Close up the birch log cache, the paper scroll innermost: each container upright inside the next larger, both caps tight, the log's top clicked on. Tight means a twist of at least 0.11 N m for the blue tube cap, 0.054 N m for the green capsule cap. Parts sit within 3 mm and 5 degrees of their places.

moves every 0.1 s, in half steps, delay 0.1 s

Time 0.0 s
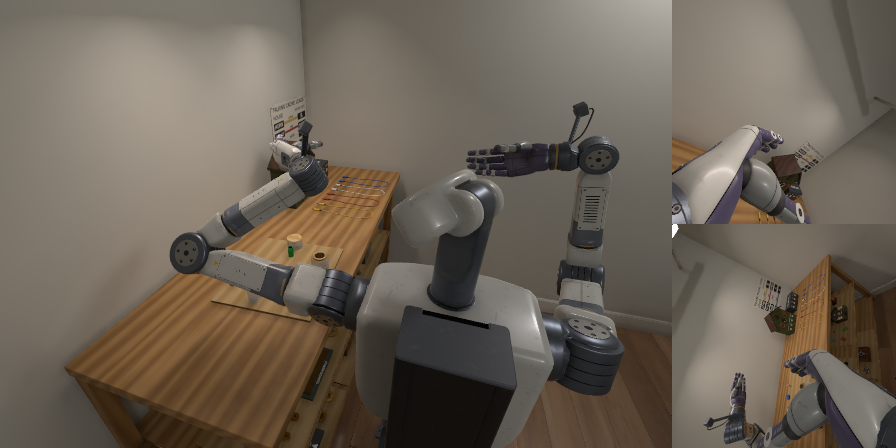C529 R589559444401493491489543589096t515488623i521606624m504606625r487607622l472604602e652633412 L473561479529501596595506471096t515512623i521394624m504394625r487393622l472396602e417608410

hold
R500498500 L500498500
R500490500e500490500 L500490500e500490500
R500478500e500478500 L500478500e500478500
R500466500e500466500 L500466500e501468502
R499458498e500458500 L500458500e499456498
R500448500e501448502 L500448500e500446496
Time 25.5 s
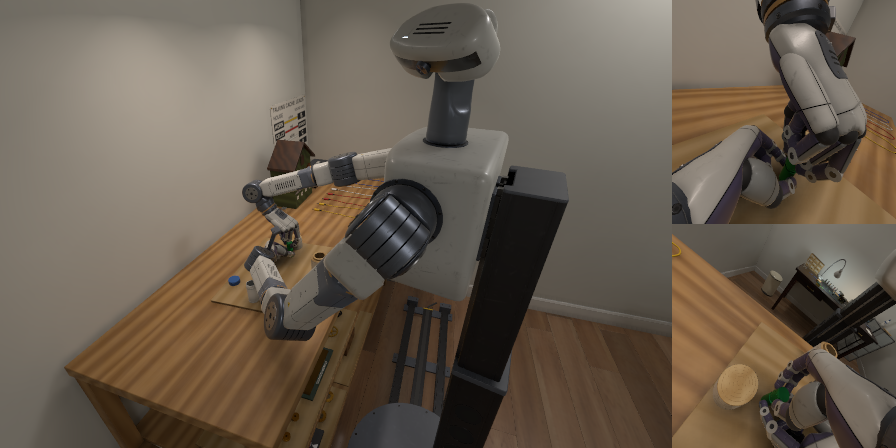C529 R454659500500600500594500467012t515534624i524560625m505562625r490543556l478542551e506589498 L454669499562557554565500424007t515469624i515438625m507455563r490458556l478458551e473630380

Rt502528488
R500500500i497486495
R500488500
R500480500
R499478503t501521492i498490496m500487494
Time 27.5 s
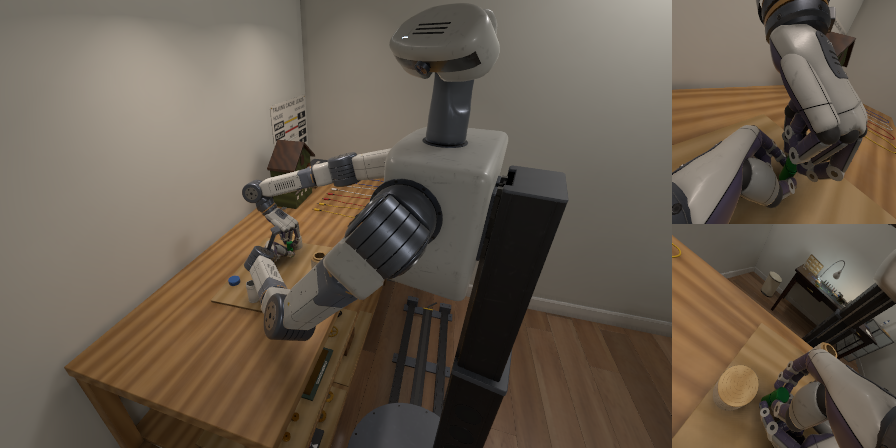C529 R455659500500600500594500467013t515533624i524560625m506562625r490543556l478542551e505589497 L454669499562557554565500424007t515469624i516438625m507455563r490457556l478458551e473630380

R500506500t503525490i497488495m500487494
Rt503528489i497487495m499486494
Rt504529487i497487495m499485493
hold
R500506500500504500500
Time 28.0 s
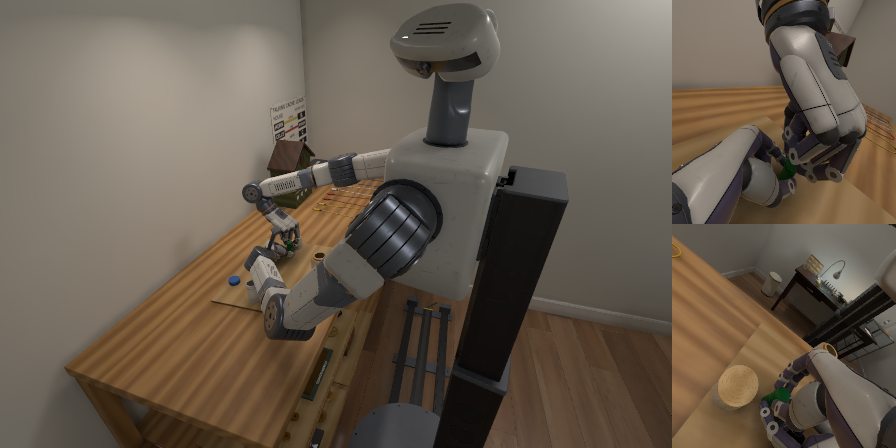C529 R455659500500600500594500467012t515534623i524560625m505562625r490543556l478542551e505589497 L454668499562557554565500424007t515469624i516438625m507455563r490457556l478458551e473630380

R500506500500506500500
R500506500500516500500
R500502500500528500500t502524490i498487495m501486494
R501502502501554502500t501526489m501485493
R501502502501588502500t502527489i497486495m500484493e539508547
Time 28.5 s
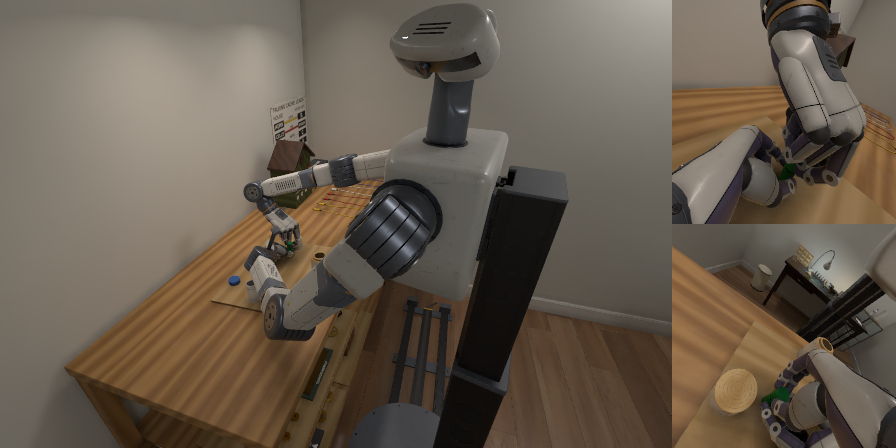C529 R455659500500600500586500449012t516534623i525560625m506562625r490543556l478542551e507590499 L454668499562557554565500424007t515469624i516439625m507455563r490457556l478458551e473630380

R501504504501612502500t501525490i497487495m500485493
R501504504500622500500t502527488i497486494m500484492
R501504504500624500500
R503504501501624502500m499484493e619530580
R503502501501626502500t503528488i496487495
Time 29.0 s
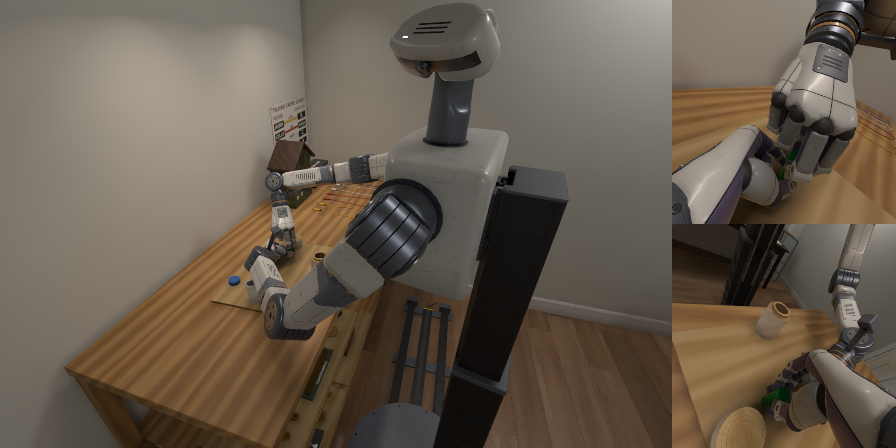C529 R455660500501600501505501400012t515534624i525559624m506562625r490543556l478542551e528596516 L454668499562557554565500424007t515469624i516438625m507455563r490457556l478458551e473630380

R504502500499626503500
R503502501499618503500e609504547
R502502499499604503500
R502504499501594502500 Lt500494498
R501504497500588500500e551506511
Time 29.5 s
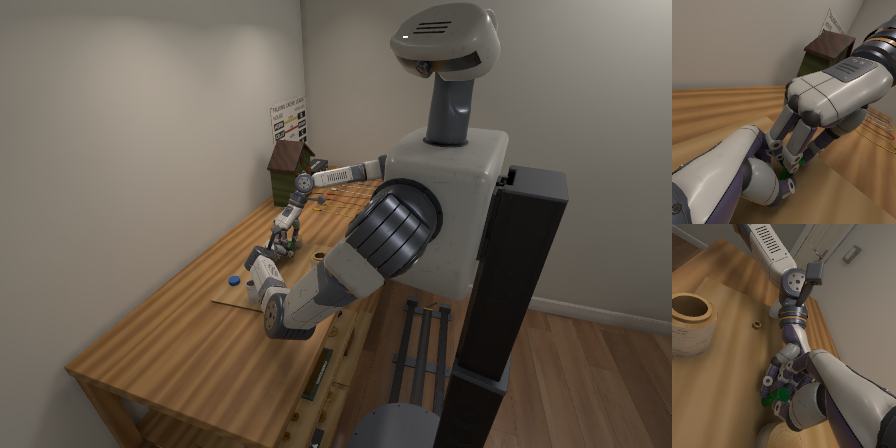C529 R455660500501600500427501432012t515534624i524560625m505562625r490543556l478542551e549597526 L454668499562557554565500424007t515468624i515438625m507455563r490457556l478458551e473630380

R501504497500588500500e545534494
R500504496500590500500e537568473 Lt500493498i501508497
R499504496501596502500e528598449 Lt500494498i501507498
R499502498501606502500e510608430
R500502500502606499500
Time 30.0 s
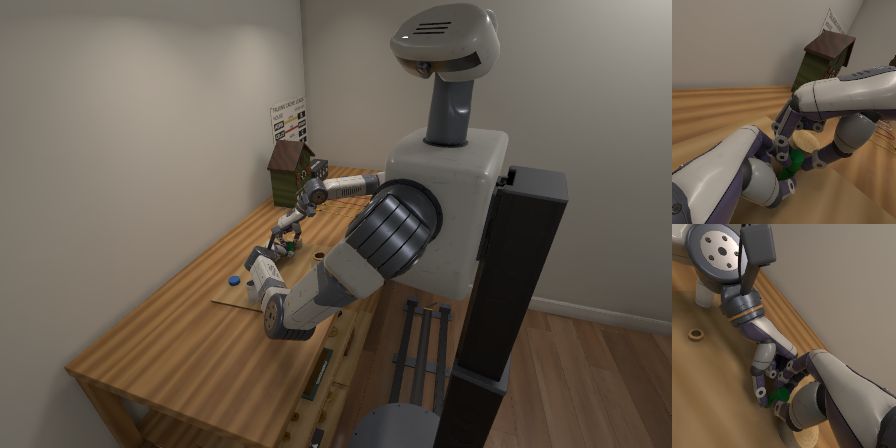C529 R455660499500600499401500512012t515534624i524560625m504562625r490543556l478542551e559613519 L454669499562557553565500424007t515469624i516438625m507455563r490457556l478458551e473630380

R498502501502598499500
R498502501502568499500
hold
R502502499502508499500t503527489
Rt502520493i497490497m501487495
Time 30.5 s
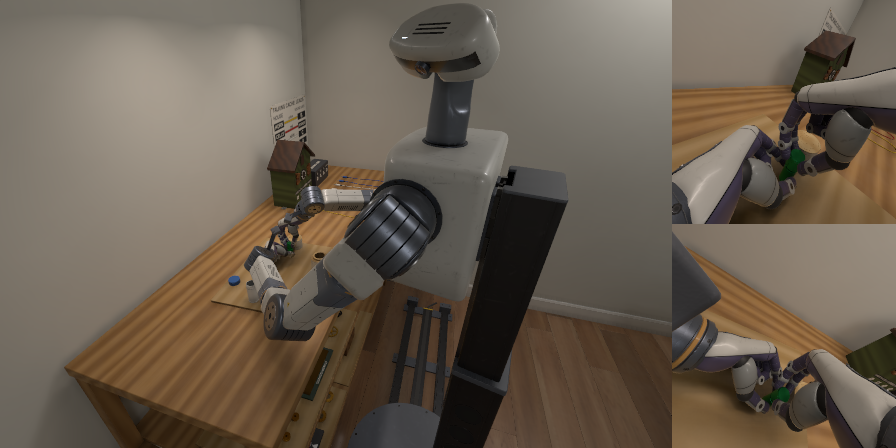C529 R455660499499600500417500556012t515534624i524560625m504562625r490543556l478542551e555622511 L454669499562557554565500424007t515469624i516438625m507455563r490457556l478458551e473630380

R500502500t502521492i497489496
Rt501513496i498493498m501492497
R500502500499496498500t500504499i500498499m500498499
R500500500499488498500t500499500i501501500m499502500
R501500502500476500500t500498500i500503500m499504500
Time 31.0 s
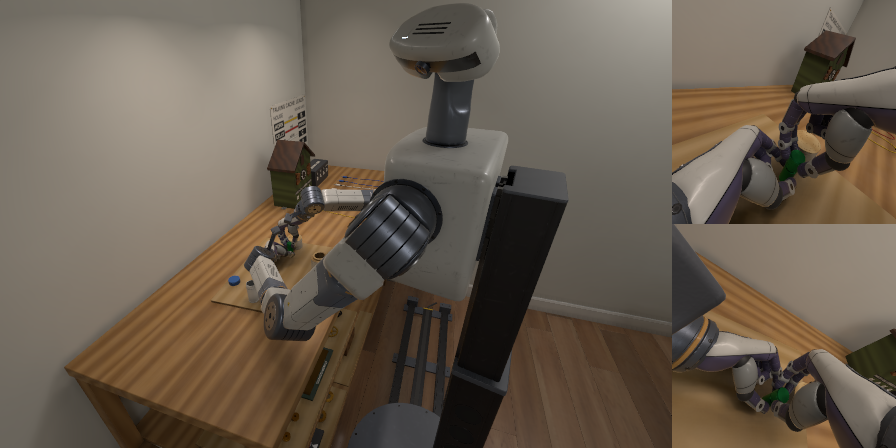C529 R455660499500600500416500554015t515532624i524561625m505563625r490543556l478542551e555621511 L454669499562557554565500424007t515469624i516439625m507455563r490457556l478458551e473630380

R501500502500458500500t500494500i500506500m499507500r500500501l500500501
R501498502500426500500t500493500i499507500m501507500r500499502l501498503
R501498502500402500500i500506500m502503500r500498506l501497504
R499496503498394501500t500498500i500502500r500499504l500499504e507428555
R499498503498398501500l500500503e484412555
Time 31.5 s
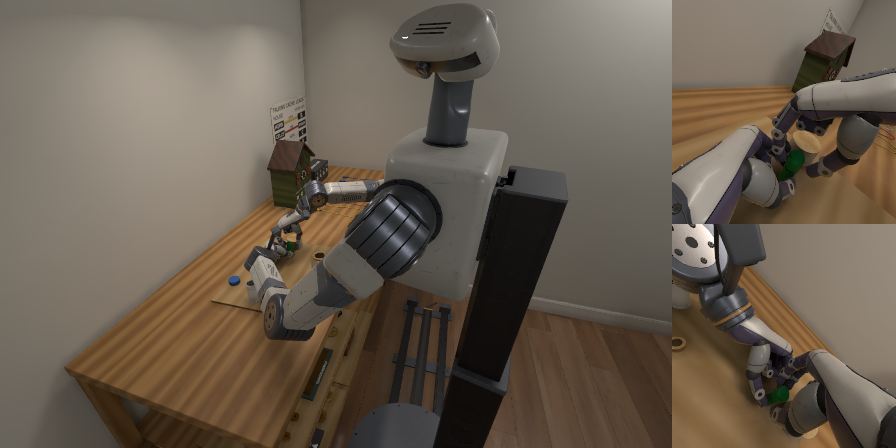C529 R456660499501600501400501494030t515525624i524569625m506569625r490541561l478540555e559611521 L454669499562557554565500424007t515469624i516439625m507455563r490457556l478458551e473630380

R498496505498402501500r500498503l500500503e468412546
R498498505498406501500r500498504
R497496503498406501500
R497498499498400501500l501500501
R498498501498392501500r500501501l501500501
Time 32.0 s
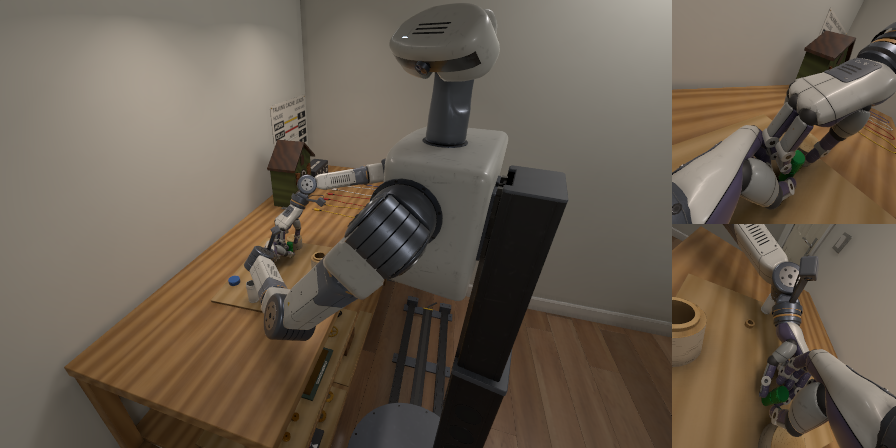C529 R455659500500600501437501422029t515525624i524569625m506569625r490539565l478540558e548600524 L454669499562557554565500424007t515469624i516439625m507455563r490457556l478458551e473630380

R497500499498388501500
R496498500500386500500l500500501e386476452
R497500499500384500500
R498498501501384497500
R499500498501384497500
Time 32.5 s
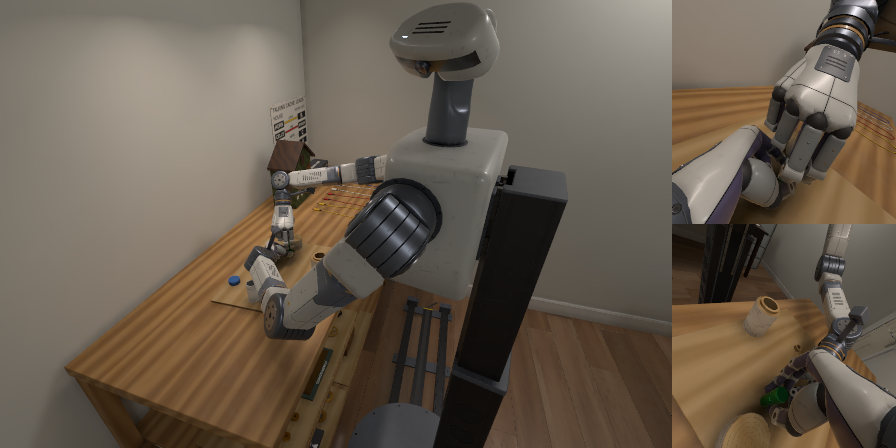C529 R455660500499600499528499404029t515525624i524569625m506569625r490540566l478540559e522596512 L454669499562557554565500424007t515469624i516439625m507455563r490457556l478458551e473630380

R497498499504384499500
R500500500504384499500
R500498500504388499500
R500498500502400499500e465480468
R498498501502424499500
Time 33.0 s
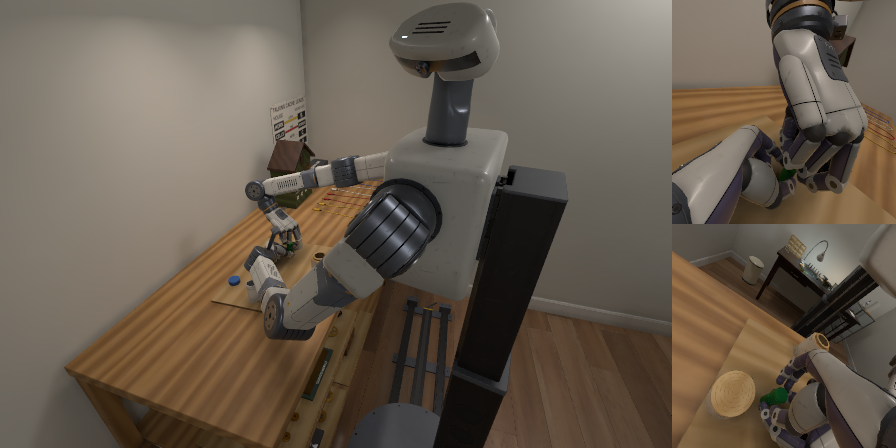C529 R455659499499600499594500466029t515525624i524569625m506569625r490540566l478540559e506590498 L454669499562557554565500424007t515469624i516439625m507455563r490457556l478458551e473630380

R501500502502458499500
hold
R501500502502498499500
Lt502493498
Rt500503500i500497500m500497500
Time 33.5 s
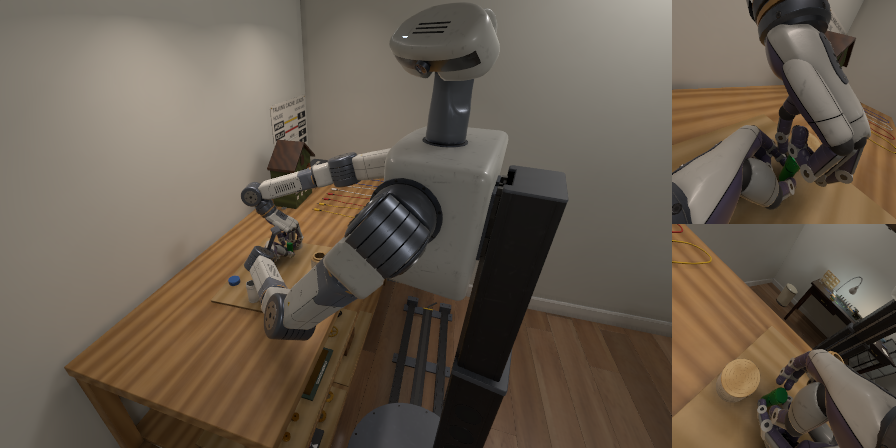C529 R455659500500600500599500484029t515525624i524569625m506569625r490540566l478540559e506589497 L454669499562557554565500424007t515469624i516439625m507455563r490457556l478458551e473630380

R498500501500502500500t500507500i500494500m500494500
R497500503500504500500t500509498i499496499m500495498r500500499l501500499
R499500503500508500500t500504500i500495500m500495500r500500501l500499500
R498500501500512500500t500499500i500496500m500496500
R500500500500522500500t500504499i500498499m500498499r500500499
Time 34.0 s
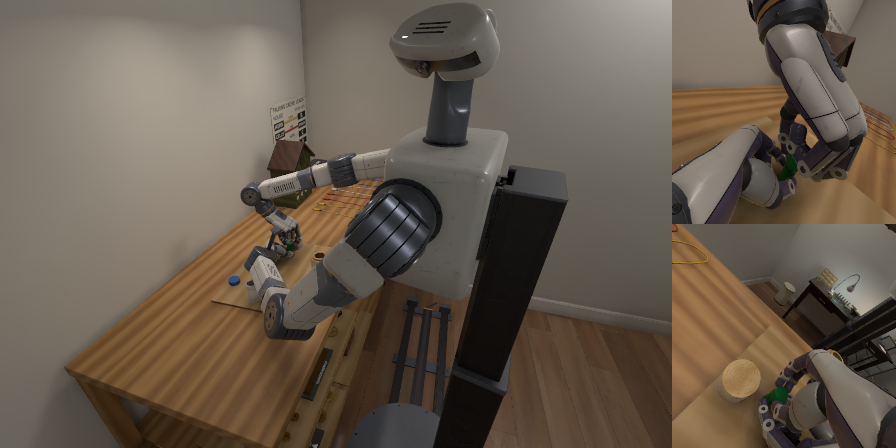C529 R454659500500600500598500479017t515530624i524563625m506563625r490540566l478539559e505589497 L454669499562557554565500424007t516469623i516438625m507455563r490457556l478458551e473630380

R500500500500536500500t502518494i498494498m500494497r500500497l501501498
R501502502500562500500t504529489i498490496m499490495 Lt500494499
R501504502500590500500i498488496m499489495r500500497l501501497
R503504503500608500500t503526489i498485495m499486494r500500497
R503504503500612500500r500500497l500500498e574524573
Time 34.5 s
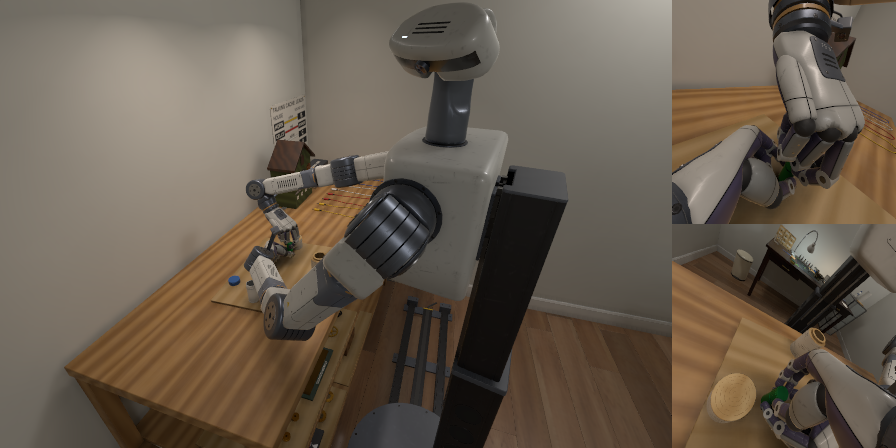C529 R454660500500600500570500429013t515534623i524563625m505562624r490540562l479540556e510592502 L454669499562557554565500424007t515469624i516438625m507455563r490457556l478458551e473630380

R503504503500612500500r500500497l500500498
R503504501501614502500r500500497l500500498
R503504501499616503500e616532572
R504504500499614503500r500501497l500501498
R504504500499614503500
